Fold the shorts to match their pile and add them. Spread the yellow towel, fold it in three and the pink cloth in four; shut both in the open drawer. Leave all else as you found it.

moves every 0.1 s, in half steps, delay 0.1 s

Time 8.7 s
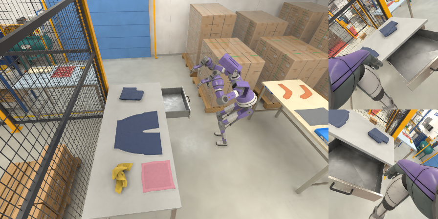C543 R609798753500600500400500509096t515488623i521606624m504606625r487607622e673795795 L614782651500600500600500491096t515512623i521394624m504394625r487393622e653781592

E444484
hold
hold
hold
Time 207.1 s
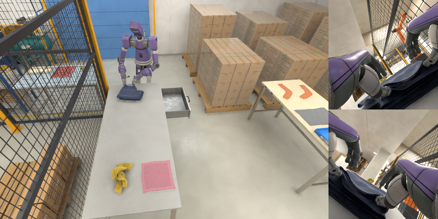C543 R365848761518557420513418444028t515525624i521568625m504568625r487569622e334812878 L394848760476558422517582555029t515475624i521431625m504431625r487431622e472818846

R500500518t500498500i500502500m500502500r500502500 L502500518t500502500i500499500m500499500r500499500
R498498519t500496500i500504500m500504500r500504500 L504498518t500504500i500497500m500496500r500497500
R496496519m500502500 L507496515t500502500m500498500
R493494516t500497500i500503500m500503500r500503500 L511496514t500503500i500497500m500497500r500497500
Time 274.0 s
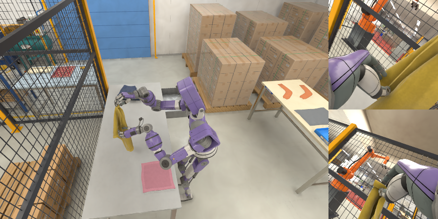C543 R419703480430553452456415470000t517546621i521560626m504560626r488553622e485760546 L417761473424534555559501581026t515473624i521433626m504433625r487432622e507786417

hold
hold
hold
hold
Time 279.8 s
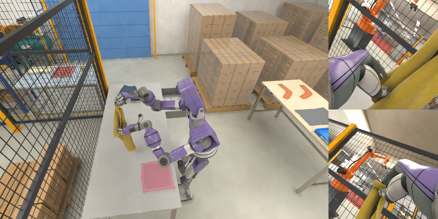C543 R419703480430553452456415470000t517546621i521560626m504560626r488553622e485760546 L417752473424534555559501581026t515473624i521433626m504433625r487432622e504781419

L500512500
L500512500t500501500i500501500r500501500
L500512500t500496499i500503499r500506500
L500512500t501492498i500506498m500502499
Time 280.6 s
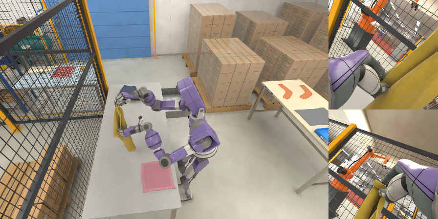C543 R419703480430553452456415470000t517546621i521560626m504560626r488553622e485760546 L417757473424534555559501581008t516461621i521441623m504437624r487438622e506785419

L500512500t500502501i500500501
L502512502t500500501i500501500m500502500r500502500
L502508502t501489496i500507498m500505499
L504504504t502479491i499513496m500508498r500502500
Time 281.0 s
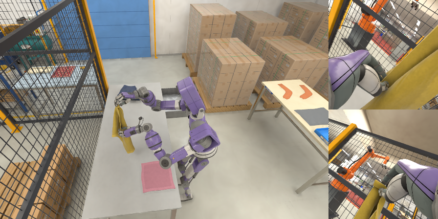C543 R419703480430553452456415470000t517546621i521560626m504560626r488553622e485760546 L417760473424534555559501581006t516461621i521442623m504438624r487440622e507786419

L505502507t502480491i499512496m500507498r500502500
L505502509i499513495r500503500
L503500506t503481491i500515495m500505499r500503500
L502500502r500503500
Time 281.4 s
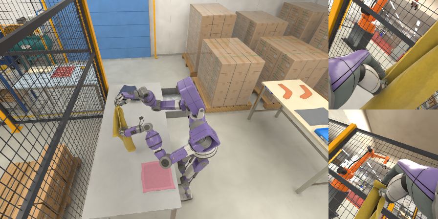C543 R419703480430553452456415470000t517546621i521560626m504560626r488553622e485760546 L418760475424534555559501581000t516456620i520443624m504444623r487443622e507787419

Lt503480490i499516494m501506498r500503500
Lt502479490i498516493m501506498r500503500
hold
Li500517493m500506498
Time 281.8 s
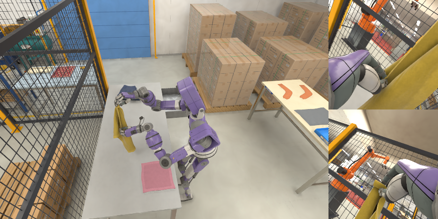C543 R419703480430553452456415470000t517546621i521560626m504560626r488553622e485760546 L418760475424534555559501581000t516456621i520444624m504445623r487447622e507787420

Lt503478489r500501500
Li499518493m500507497
Lr500501500
Li498518492m501507497r500502499
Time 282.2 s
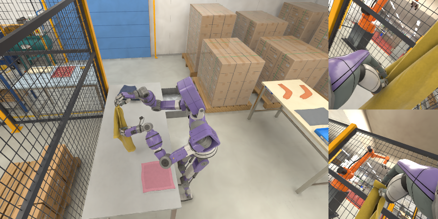C543 R419703480430553452456415470000t517546621i521560626m504560626r488553622e485760546 L418760475424534555559501581000t516455621i521444625m504447624r487448622e507787420

Lt503477488i499519492
Lr500501500
Li494517492
Li493516493r500501500
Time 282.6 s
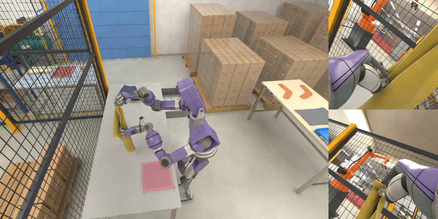C543 R419703480430553452456415470000t517546621i521560626m504560626r488553622e485760546 L418760475424534555559501581000t519455621i526446625m505449623r487450622e507787420

Li496517492
Li501519492
hold
hold
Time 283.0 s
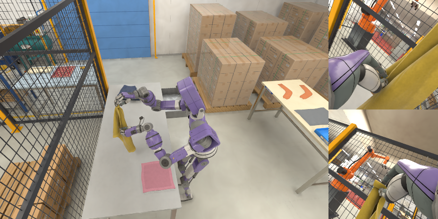C543 R419703480430553452456415470000t517546621i521560626m504560626r488553622e485760546 L418760475424534555559501581000t517455621i522445625m504449623r487450621e507787420

Lm500505498
hold
hold
hold
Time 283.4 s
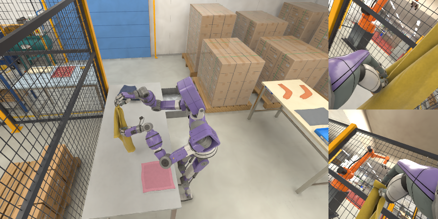C543 R419703480430553452456415470000t517546621i521560626m504560626r488553622e485760546 L418760475424534555559501581000t517455621i522445625m504449623r487451621e507787420

hold
Lt502477488
hold
hold
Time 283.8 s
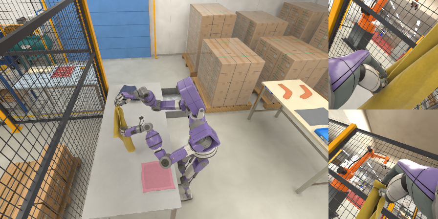C543 R419703480430553452456415470000t517546621i521560626m504560626r488553622e485760546 L418760475424534555559501581000t517455621i523445625m504449623r487451621e507787420

hold
hold
hold
hold
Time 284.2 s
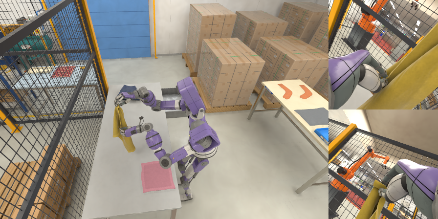C543 R419703480430553452456415470000t517546621i521560626m504560626r488553622e485760546 L418760475424534555559501581000t517455621i523445626m504449623r487451621e507787420

hold
hold
hold
hold
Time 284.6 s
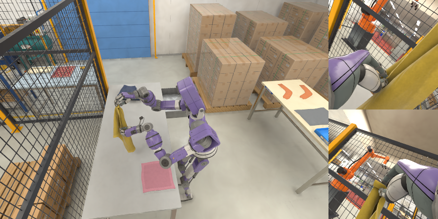C543 R419703480430553452456415470000t517546621i521560626m504560626r488553622e485760546 L418760475424534555559501581000t517455621i523445626m504449623r487451621e507787420

hold
hold
hold
R498500502 L500500496498500500500e497494492
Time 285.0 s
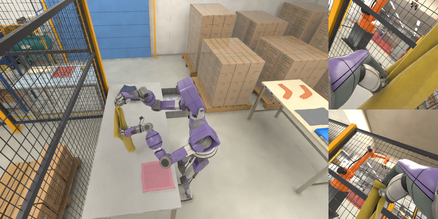C543 R419703480430553452456415470000t517546621i521560626m504560626r488553622e485760546 L418760475424534555559501581000t517455621i523445626m504449623r487451621e507787420

R497500506500502500500 L499498492494502501500
R495498510 L497496488490504503500
R495498511 L498496484487504505500
R494500515500502500500 L498494482483504504500
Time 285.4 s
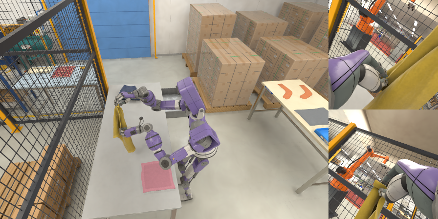C543 R419703482430553453456415471000t517546621i521560626m504560626r488553622e485760546 L418759473424536555560506580000t517455621i523445626m504449623r487451621e507785417

R492502519 L498492480481506506500
R492502519500502500500 L498490480481506506500t502477488
R492502517 L496490477481506506500
R492504517500502498500 L496490477481506506500
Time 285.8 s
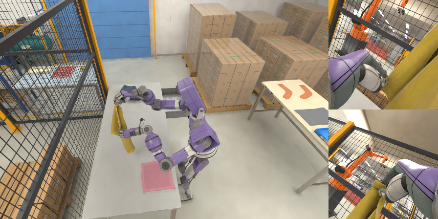C543 R417703486429553454456415471000t517546621i521560626m504560626r488553622e486760549 L417758468425540552563519576000t517454621i523445626m504449623r487451621e507784411

R492504517500504498500 L496490477481506506500i497519491m501506497r500501500
R492504517 L498488478481506504500e501480468
R492506515 L498486480481506504500t502477488e501478468
R492508515502502500500 L496486479479506506500e503480472
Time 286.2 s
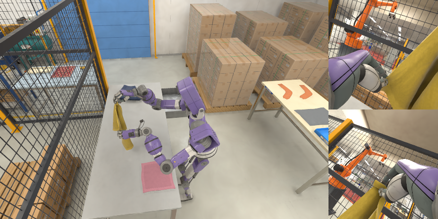C543 R415704490429554455454416472000t517546621i521560626m504560626r488553622e486761550 L417755463425544550565532569000t516454621i522445626m505449623r487451621e508780405

R492508517 L496486481481506506500e503482474
R492508517500502500500 L498484482481506506500
R492510515500502498500 L498484482481506506500
R493508513 L496482481481506506500
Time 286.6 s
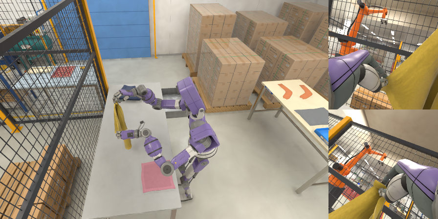C543 R413706493428554456454416472000t517546621i521560626m504560626r488553622e487762553 L416753459425548546566544561000t516454622i522445626m505449623r487451621e509776399

R493510513500502500500 L496484481481506506500
R492512515500504500500 L498484484481506506500
R492512515 L498480484479506506500
R493512513500502500500 L498480486481506506500
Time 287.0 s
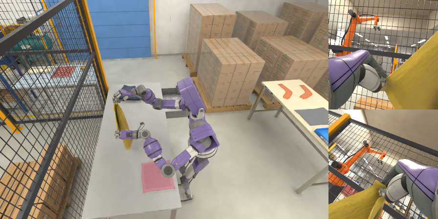C543 R412708496428554458453416473000t517546621i521560626m504560626r488553622e488763554 L415749455425551542566556550000t516454622i522445626m505449623r487451621e509772394

R493514511500502498500 L496480483481506506500
R491514511 L496482485481506504500
R491514509500502500500 L498480486481506504500
R493516509500504500500 L497478488481506506500
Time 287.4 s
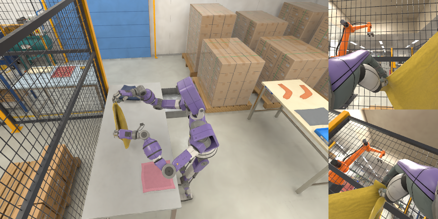C543 R410711499428555458452417473000t517546621i521560626m504560626r488553622e489764556 L414745452425554538566564539000t516454622i522445626m505449623r487451621e510768390

R493516509 L495476487479506506500e504470480
R493514509502502500500 L495480487481506506500e504468482
R493516509502502498500 L497478488481506506500e504472484
R493518507500502498500 L497478490481506506500
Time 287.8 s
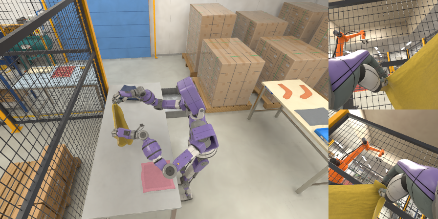C543 R408715501427555460451417474000t517546621i521560626m504560626r488553622e491766557 L413740449424556533564572526000t516454622i522445626m505449623r487451621e511761386

R493516505500502500500 L497476492481506506500
R493516505500502500500 L497476492481506506500
R493518505500502500500 L495476491481506506500
R494518503500504500500 L495476493481506504500
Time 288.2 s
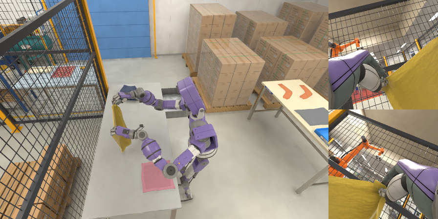C543 R407718502427556461450417474000t517546621i521560626m504560626r488553622e492768557 L413735447423557528562578512000t516454622i522445626m505449623r487451621e511756384

R494518501 L496476496479506506500
R494518499502502498500 L496476496479506506500
R494518501 L496476496481506504500
R494516501500502500500 L496478498483506504500
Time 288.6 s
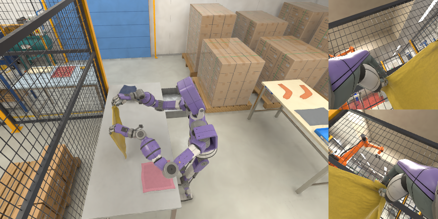C543 R405722502426557463449418474000t517546621i521560626m504560626r488553622e492771557 L411730446422558523559581497000t516454622i522445626m505449623r487451621e511751382

R494516499500502500500 L496482498485504504500
R496510500 L498486498489504505500
R498506500 L498490498494502503500
R500504500
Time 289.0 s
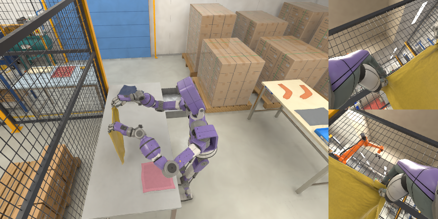C543 R404725502426557464449418475000t517546621i521560626m504560626r488553622e493772557 L411726445420557520556582488000t516454622i522445626m505449623r487451621e511746381

L500496500
hold
hold
hold
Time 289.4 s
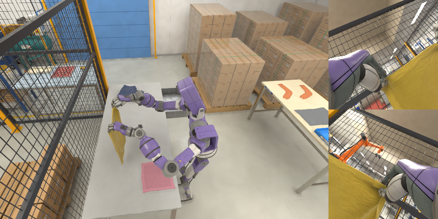C543 R404726502426557464449418475000t517546621i521560626m504560626r488553622e493773557 L411726445420557520556582487000t516454622i522445626m505449623r487451621e511746381

hold
hold
hold
hold
